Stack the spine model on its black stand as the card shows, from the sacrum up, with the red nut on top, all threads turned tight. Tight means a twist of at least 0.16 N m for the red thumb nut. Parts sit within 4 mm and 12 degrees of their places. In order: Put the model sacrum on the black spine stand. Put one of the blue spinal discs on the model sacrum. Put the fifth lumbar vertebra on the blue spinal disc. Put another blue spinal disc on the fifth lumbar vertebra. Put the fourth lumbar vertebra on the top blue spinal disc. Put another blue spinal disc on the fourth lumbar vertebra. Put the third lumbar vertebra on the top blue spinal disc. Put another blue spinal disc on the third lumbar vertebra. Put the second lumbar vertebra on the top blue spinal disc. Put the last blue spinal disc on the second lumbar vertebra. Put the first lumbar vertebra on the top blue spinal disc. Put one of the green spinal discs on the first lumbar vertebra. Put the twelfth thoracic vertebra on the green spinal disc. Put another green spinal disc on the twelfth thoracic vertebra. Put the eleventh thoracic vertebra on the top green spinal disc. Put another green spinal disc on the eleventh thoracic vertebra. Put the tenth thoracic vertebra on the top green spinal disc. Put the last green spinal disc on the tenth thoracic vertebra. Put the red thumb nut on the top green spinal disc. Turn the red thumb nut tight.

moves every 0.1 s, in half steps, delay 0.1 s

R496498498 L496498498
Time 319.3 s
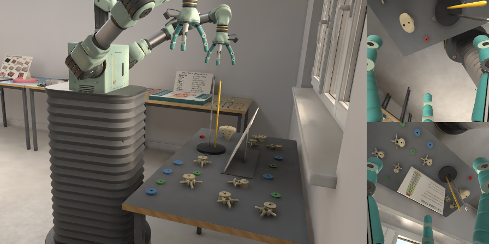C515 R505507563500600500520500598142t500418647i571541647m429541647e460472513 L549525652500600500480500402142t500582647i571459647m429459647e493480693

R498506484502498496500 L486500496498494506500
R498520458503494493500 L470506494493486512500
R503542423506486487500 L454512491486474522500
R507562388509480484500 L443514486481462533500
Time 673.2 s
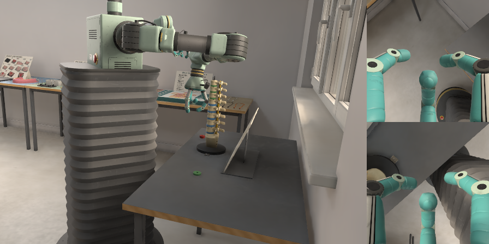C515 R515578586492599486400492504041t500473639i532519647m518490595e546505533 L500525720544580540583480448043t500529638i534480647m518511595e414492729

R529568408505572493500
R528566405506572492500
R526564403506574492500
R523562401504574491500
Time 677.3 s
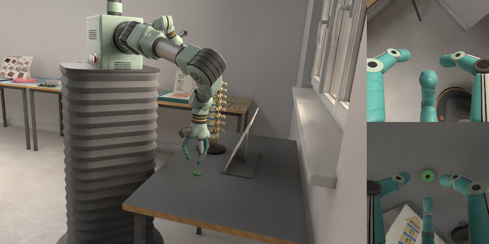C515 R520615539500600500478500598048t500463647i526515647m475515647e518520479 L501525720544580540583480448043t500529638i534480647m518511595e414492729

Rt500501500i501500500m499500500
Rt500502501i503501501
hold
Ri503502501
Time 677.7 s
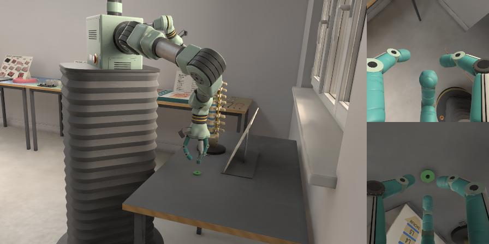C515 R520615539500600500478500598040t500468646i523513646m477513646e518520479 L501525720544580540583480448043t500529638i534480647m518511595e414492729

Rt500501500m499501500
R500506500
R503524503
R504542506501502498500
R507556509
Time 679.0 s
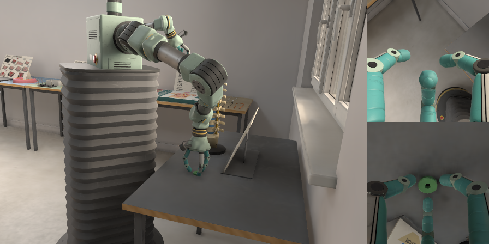C515 R522629541500600500479500598044t500470647i526515647m474515646e521528484 L501525720544580540583480448043t500529638i534480647m518511595e414492729

Rt500503500i498499500m502499500
Rt500506500i495497500m504498500
hold
Rt500506500i495497500m504498500
Rt500506500i495497500m504498500
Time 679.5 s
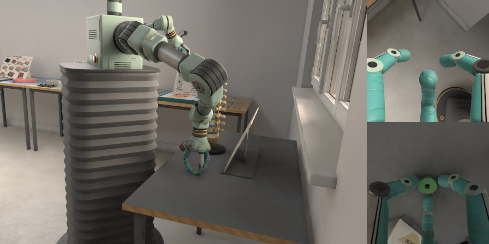C515 R522629541500600500479500598036t500475647i523513647m477513647e521528484 L501525720544580540583480448043t500529638i534480647m518511595e414492729

Rt500505500i495497500m504498500
Rt500506500i495497500m504497500
Rt500501500i499500500m504497500
Rt500503499i496498498m503498499
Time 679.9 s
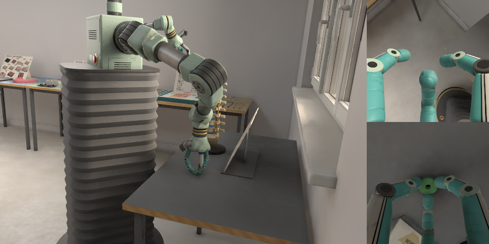C515 R522629541500600500479500598025t500481647i518510647m481511647e521528484 L501525720544580540583480448043t500529638i534480647m518511595e414492729

Rt500506497i492495496m507496497
Rt500505497i493496497m505497497
Rt500505498i493496497m506497497
Rt500504498i493497497m506497497
Rt500505498i492496497m507496497
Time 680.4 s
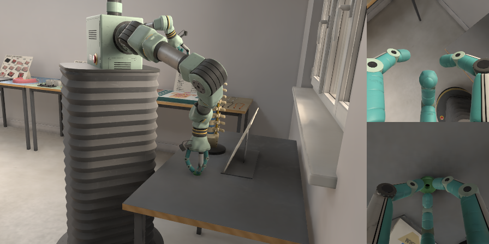C515 R522629541500600500479500598019t500484645i515508646m483509646e521528484 L500525720544580540583480448043t500529638i534480647m518511595e414492729

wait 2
R499492497
R499484497
R498472499t500504498i494497497m506497497
R499462502t500503499i495498498m504498498
R499450508500506500500
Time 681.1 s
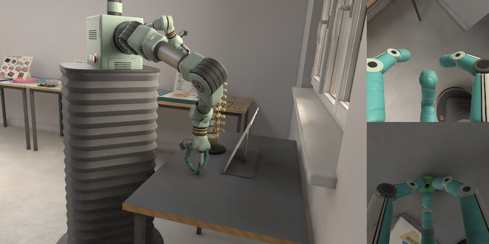C515 R522627541500600500479500598019t500484645i515508646m483509646e520527484 L501525720544580540583480448043t500529638i534480647m518511595e414492729

R501438518500512500500
R507424540500528500500
R512410558500544500500
R520394576500558500500e545470543
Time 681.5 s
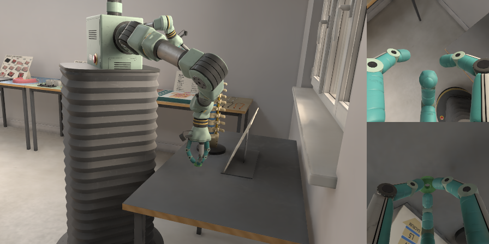C515 R522618543500600500485500599019t500484646i515508646m483509646e521523483 L501525720544580540583480448043t500529638i534480647m518511595e414492729

R526380583500566500500e551462552
R532370583500570500500i494497497m505497498e554452556
R534366578500572500500t500504499i493497497m506497498e551446559
R536364574499572502500t500505498i493496496m507496497e549440558
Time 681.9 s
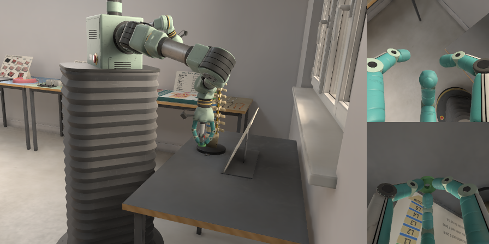C515 R527599556501600500521499598019t500484646i515508646m483509646e528517490 L501525720544580540583480448043t500529638i534480647m518511595e414492729

R537360570499570502500
R536360568500568500500
R537358566500566500500
R537358566500566500500
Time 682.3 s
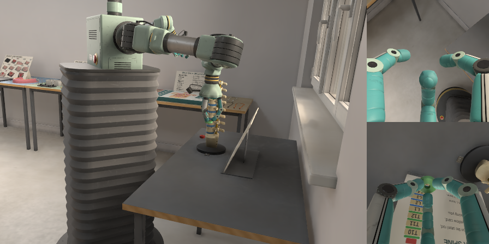C515 R533577569500600500558500582019t500484646i515508646m483509646e536506499 L501525720544580540583480448043t500529638i534480647m518511595e414492729

R536358568499568502500t500504498i494497497m505497497
R535362571500568500500t500503499i495498498m504498498
R532366577500568500500
R528374588500570500500
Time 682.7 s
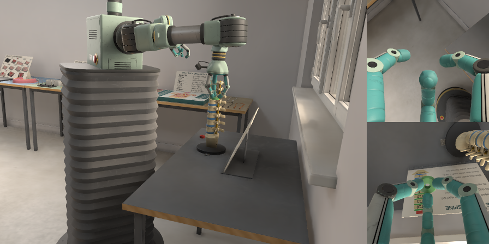C515 R539553580500600500585500553019t500484646i515508646m483509646e540490510 L501525720544580540583480448043t500529638i534480647m518511595e414492729

R522384601500570500500
R511412616500568500500
R504440623500560500500i494497497m505497498
R494472611500544500500t500504498i493497497m506497497
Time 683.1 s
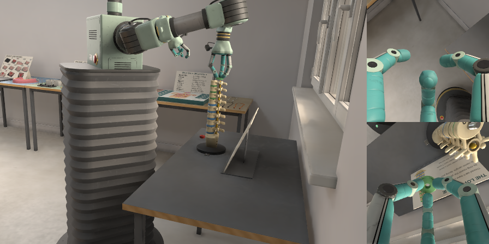C515 R544534596500600500599500516019t500484646i515508646m483509646e541473526 L501525720544580540583480448043t500529638i534480647m518511595e414492729

R492492586500530500500t500505498m507496497
R490502554501516498500
R493504532503510499500t500503498i495498498m504498498
R496502515
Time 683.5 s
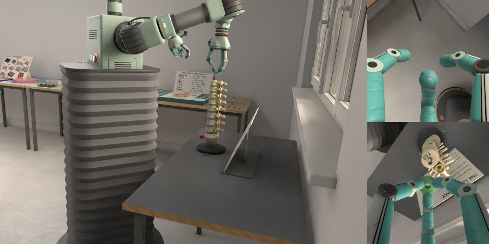C515 R543531613500600499600500494019t500484646i515508646m484509646e540467542 L500525720544580540583480448043t500529638i534480647m518511595e414492729

hold
R498498499t500503499
hold
hold
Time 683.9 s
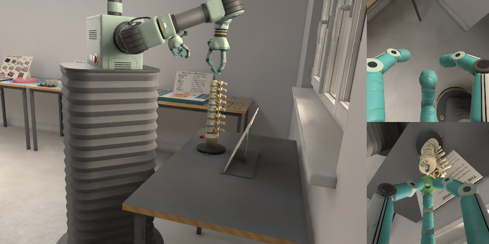C515 R543531615500600500600500492019t500484646i515508646m484510646e540467545 L500525720544580540583480448043t500529638i534480647m518511595e414492729

hold
hold
R499498493
hold
hold
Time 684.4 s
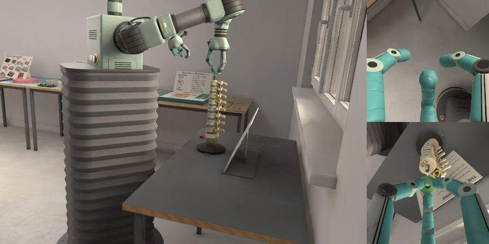C515 R543531615500600500600500492019t500484646i515508646m484510646e540467544 L500525720544580540583480448043t500529638i534480647m518511595e414492729

hold
hold
R493498512
R485500524e502506531
R484502528e501508538
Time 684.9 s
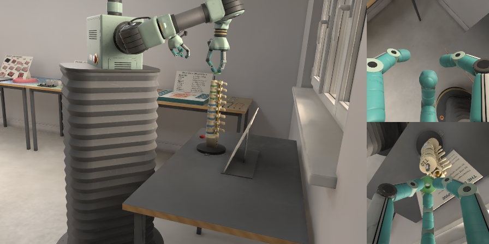C515 R543532615500600500600500492019t500484646i515508646m484510646e540467544 L500525720544580540583480448043t500529638i534480647m518511595e414492729

R486506522e503510529
R493508510e503512519
R497510503500498500500
R499510497
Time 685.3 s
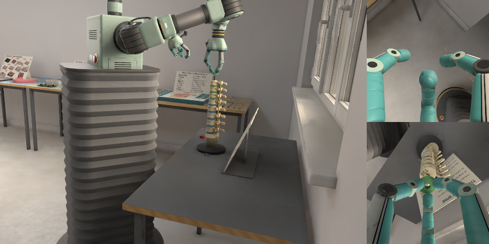C515 R540533620500600500600500492019t500484646i515508646m484510646e540467549 L500525720544580540583480448043t500529638i534480647m518511595e414492729

R498512495
R497512497
R499514497
R499516497
